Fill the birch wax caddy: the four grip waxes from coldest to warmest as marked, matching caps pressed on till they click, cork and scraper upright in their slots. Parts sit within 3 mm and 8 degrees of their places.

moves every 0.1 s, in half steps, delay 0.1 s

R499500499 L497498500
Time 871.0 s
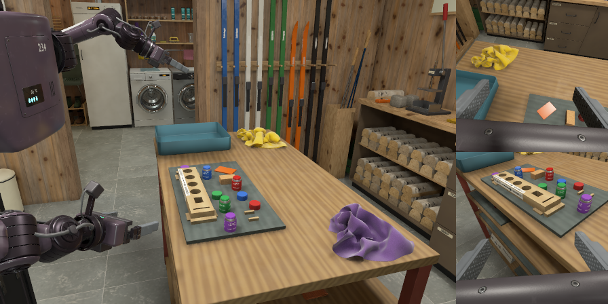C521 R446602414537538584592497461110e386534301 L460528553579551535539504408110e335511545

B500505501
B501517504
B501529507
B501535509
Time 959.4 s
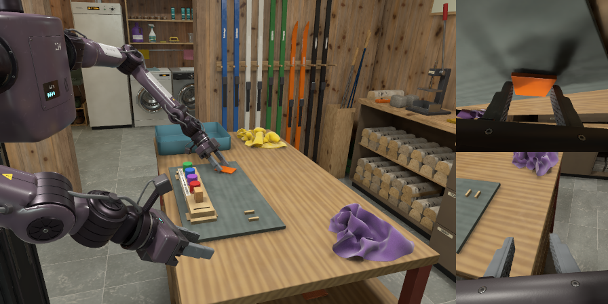C521 R489592378568557545555500416045e390507313 L499627549563571469544500590049e403522570

L499420499
L497404497
L497398494501504499500
L495406483512518495500
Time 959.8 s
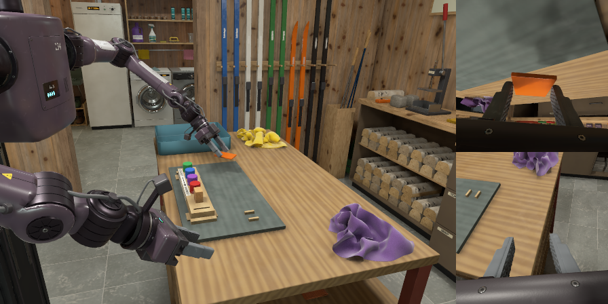C521 R489592378569557545555500416045e390507313 L499606549564571469545499589049e391514574

L493422469522532491500
L492454456529542487500
L490484450535550485500e508492500
L488498448536552483500e516494499
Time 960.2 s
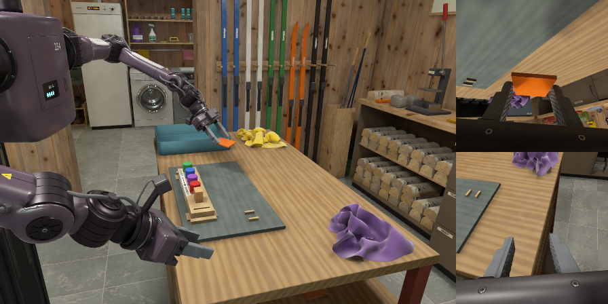C521 R489592378569557545555500416045e390508313 L497596540560572465569476569049e387511575

L488498448535552482500e516494499
L488500448533554480500e517492498
L488500448532554482500e524496497
L488498448531552480500e520498495
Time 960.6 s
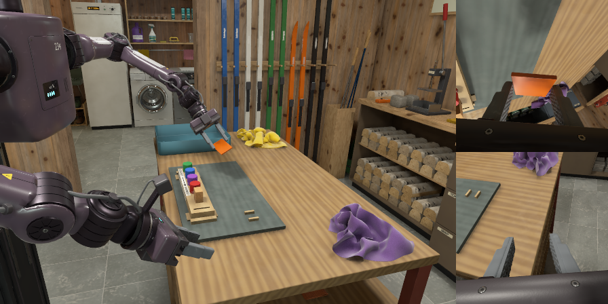C521 R489592378568557545555500416045e390507313 L495596530556573461583455533049e390510574

L485500448532552479500
L485500448531554477500
L487498450529554479500
L488498451528554477500
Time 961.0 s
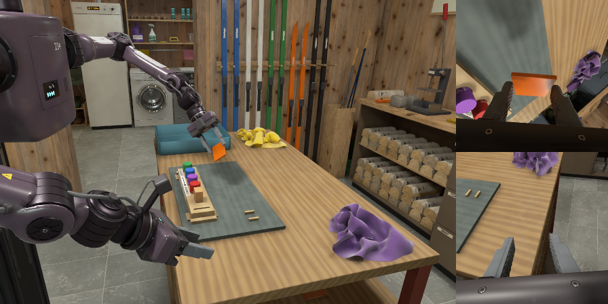C521 R489592378568557545555500416045e390507313 L493596519551575457578439486049e393510574

L488498448528554477500
L487500450527554476500
L487498450527554476500
L485498448525556474500
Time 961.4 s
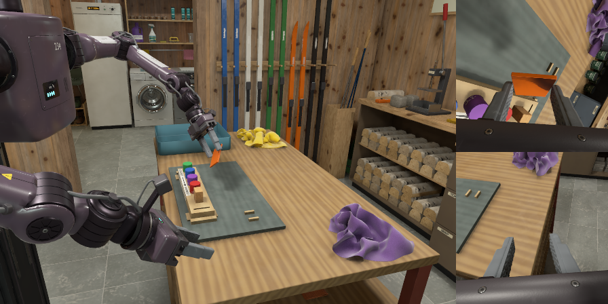C521 R489592378568557545555500416045e390507313 L490596508545576453551435444049e398509572

L487498450524556473500
L487500450524554473500
L487498450524554473500
L487498450521554473500
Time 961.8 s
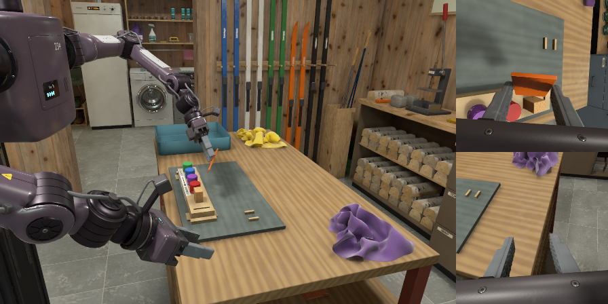C521 R489592378568557545555500416045e390507313 L488596496540576449507442419049e404508570

L488498451520556471500e532502485
L488498451520556471500e532504485
L487498450518554470500e533496483
L487498450518554470500e538490479
